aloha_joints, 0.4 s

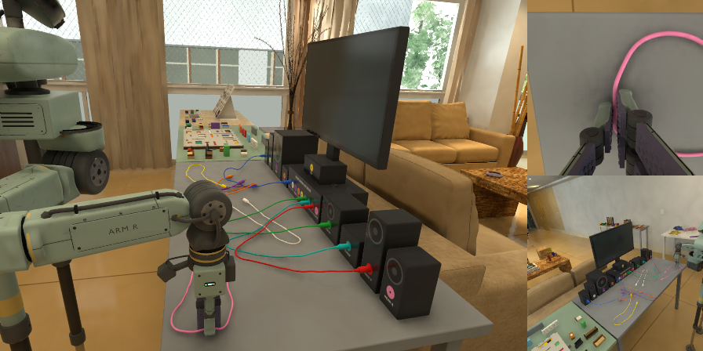R joints 108 91 -86 121 93 -92 13, 508 -306 24, 0 0 -100, 0 100 0, 3. Torso joints 585. Base. Camera 479 -804 487, 23 92 -32, 97 -23 4
[1.879, 1.592, -1.509, 2.107, 1.619, -1.614, 0.231, 0.02, 0.585, 0.000, 0.000, 0.000]

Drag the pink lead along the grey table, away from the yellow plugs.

[1.877, 1.592, -1.509, 2.107, 1.619, -1.614, 0.233, 0.22, 0.585, 0.000, 0.000, 0.000]
